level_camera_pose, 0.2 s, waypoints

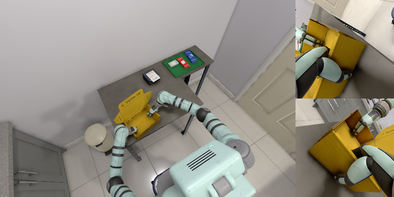R -35 1032 496, -11 99 11, -80 -2 -59, 29, tips 13 21 103, 18 61 105, 4 63 104. L -193 1032 350, -32 94 12, -82 -22 -52, 3, tips 12 -32 104, 15 -49 104, 3 -47 104. Base. Camera 1852, -6 85 53, 100 7 0
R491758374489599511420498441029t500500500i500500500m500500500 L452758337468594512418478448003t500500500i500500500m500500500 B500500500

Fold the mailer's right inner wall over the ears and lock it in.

R491758374489599511420498441012t500510498i499494499m500496500 L452758337467594512418478448000t498471484i502518492m501505498
